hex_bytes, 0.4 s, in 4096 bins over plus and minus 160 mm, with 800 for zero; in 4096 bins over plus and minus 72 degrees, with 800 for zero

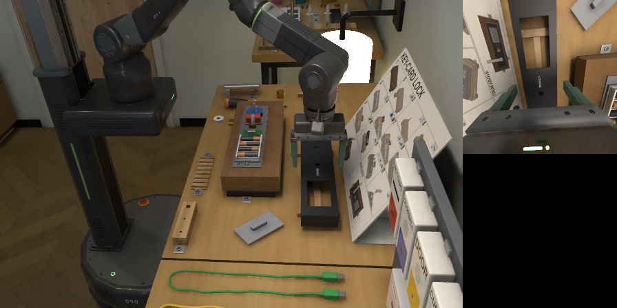R 157 645 895, 0 100 0, -99 0 12, 96. Camera 721, -4 56 83, 100 8 0

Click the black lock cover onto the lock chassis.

7F07FF87C8008008001FC
